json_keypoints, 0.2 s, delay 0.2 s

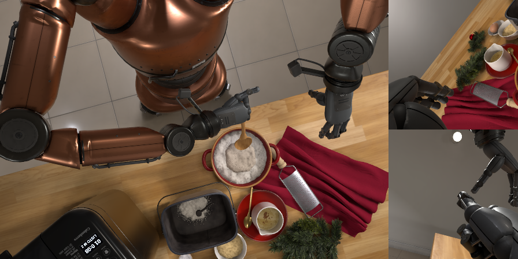R 333 132 1115, -47 54 -70, 31 84 44, 0, tips 46 84 65, 19 39 47, 4 38 45, -10 37 45. L 427 267 1189, 0 0 -100, -100 0 0, 81, tips 13 10 103, 18 -89 104, 3 -89 105, -11 -90 102. Camera 420 -19 1866, -5 1 -100, 26 96 0
{"right": {"points": [389.1, 67.8, 1199.7, 330.0, 123.9, 1111.1, 336.2, 140.8, 1119.8], "thumb": [45.7, 84.3, 65.2], "index": [19.3, 39.2, 47.2], "middle": [4.1, 37.7, 44.7], "ring": [-10.2, 37.1, 45.4]}, "left": {"points": [427.0, 267.2, 1309.0, 376.7, 267.2, 1189.0, 477.3, 267.2, 1189.0], "thumb": [12.6, 10.3, 103.3], "index": [17.8, -89.0, 104.3], "middle": [3.4, -89.5, 105.3], "ring": [-10.6, -90.1, 102.1]}}

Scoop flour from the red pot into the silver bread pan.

{"right": {"points": [387.3, 67.9, 1198.6, 328.9, 125.0, 1110.1, 335.5, 141.8, 1118.8], "thumb": [45.7, 84.4, 65.1], "index": [19.4, 41.3, 46.6], "middle": [4.1, 39.9, 43.5], "ring": [-10.2, 37.8, 42.7]}, "left": {"points": [426.8, 267.1, 1309.1, 376.5, 267.1, 1189.1, 477.1, 267.1, 1189.1]}}
